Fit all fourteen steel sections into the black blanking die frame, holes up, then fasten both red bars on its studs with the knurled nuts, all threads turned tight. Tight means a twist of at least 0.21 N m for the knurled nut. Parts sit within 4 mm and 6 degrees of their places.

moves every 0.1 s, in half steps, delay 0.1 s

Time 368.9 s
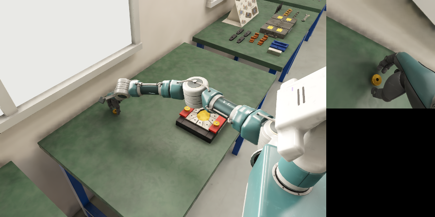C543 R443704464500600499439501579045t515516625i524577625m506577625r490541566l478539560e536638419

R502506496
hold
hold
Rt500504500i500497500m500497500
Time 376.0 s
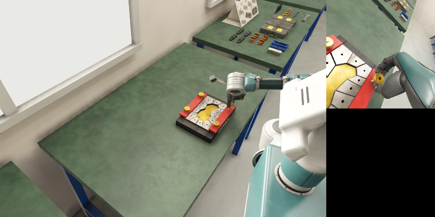C543 R588687459500600499551501586021t515528624i524564625m506566625r490543556l478541551e650618406

R500508498
R498508498
R498506498
R498506498
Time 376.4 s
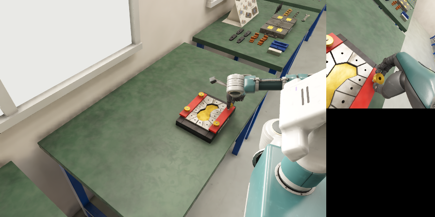C543 R588689459500600499551501586021t515528624i524564625m506566625r490543556l478541551e649618406

hold
hold
hold
R500504498
R502508498500502500500
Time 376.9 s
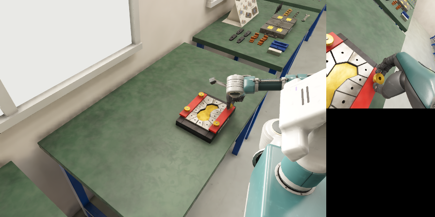C543 R588690460500600499551501586021t515528624i524564625m506566625r490543556l478541551e649618407

R502512498500516500500
R500510500500532500500
R500506500500548500500
R500500498500556498500
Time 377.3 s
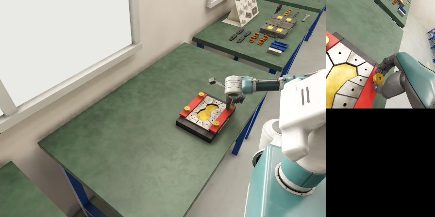C543 R588692460499600499560501580021t515528624i524564625m506566625r490543556l478541551e647619409

R500500498500554498500
R500500498500544500500t502519494i498492497m499490496
R500498496500526500500t501506499i499497500m500496499
Rt500499500i500501500m500501500e492510506
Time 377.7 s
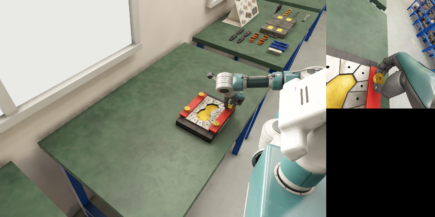C543 R588692460499600499585501553021t515528624i524564625m506566625r490543556l478541551e640621415

Rt500499500i500501500
Rt500498500i500501500m500501500
Rt500498500i500502500m500502500
Rt500494500i500505500m500506500r500499501l500499501
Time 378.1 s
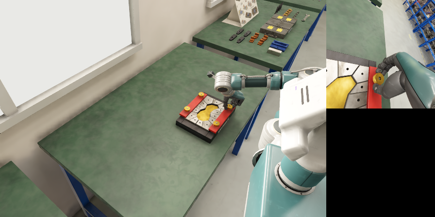C543 R588692460500600499587501549026t515526624i524566625m506568625r490543556l478541551e640622416

Ri500507500r500499502l500499504
Rt500497500i500504500m500503500r500500505l500499503
Rr500499504l501499506
Rr500498506l501499504
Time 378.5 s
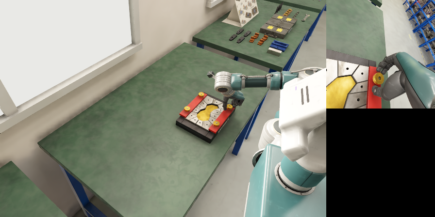C543 R588692459500600499587501550037t515521624i524573625m506573625r490542558l478540554e640622416

Rr500499505l501499504
Rr500500504
Rr500500502
hold
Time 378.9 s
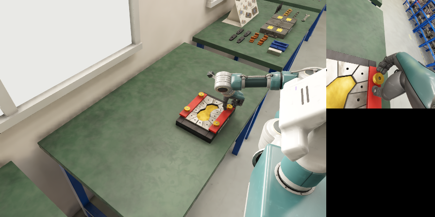C543 R588692460500600499587501550037t515521624i524572625m506573625r490540565l479539559e640622416

R500500496
R493500486
R486500475
R490500469
R498500468
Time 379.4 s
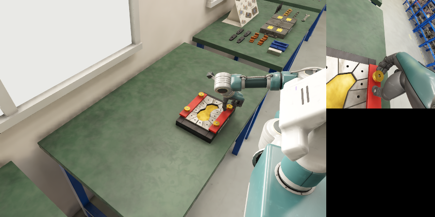C543 R587692457499600499587501550038t515521624i525575626m506573625r490540566l479539559e640622416

R496500468i498493499
R488500469i498491499
R476500475i498489499
R469500486i499488499
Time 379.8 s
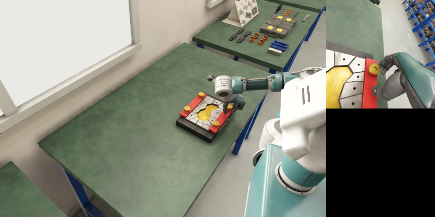C543 R587692452500600499587501549041t515521624i524580626m506573625r490540566l479539559e640622416

R466500500i500489498
R469500510
R473500520
R481502523i501502501
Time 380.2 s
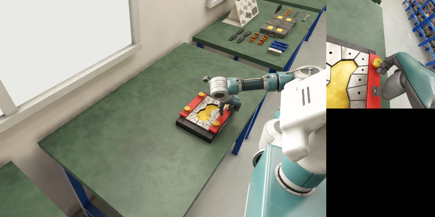C543 R581692451500600499587501549034t515521624i523566624m506573625r490540566l479539559e636623419

R484500525i501505502
R484502531i501505501
R488504535i501504501m502505501
R498506534i500503500m502509502
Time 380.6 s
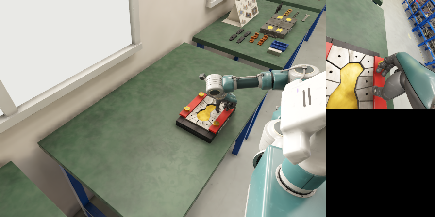C543 R578691455500600499587501549032t515521624i524570625m505566623r490540566l479539559e632623422

R510506527m503512503
R521506521m502513504
R529506510m502513504
R532502500m501510502
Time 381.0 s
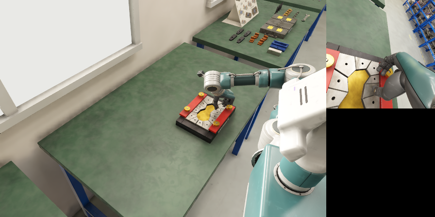C543 R578692461500600499587501550036t515521624i524573625m508570624r490540566l479539559e631623422

R529498486m500506501e527502482
R525498478m499503500
R520498475m498498500
R516498473m498495499
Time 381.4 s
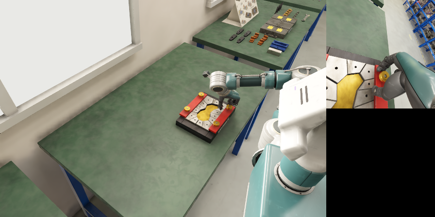C543 R584692460499600499587501550041t515521624i524573625m509582627r490540566l479539559e636623419

R512500471m498494499
R510500469m499494499
R504500468i498493500
R494500468i498491499
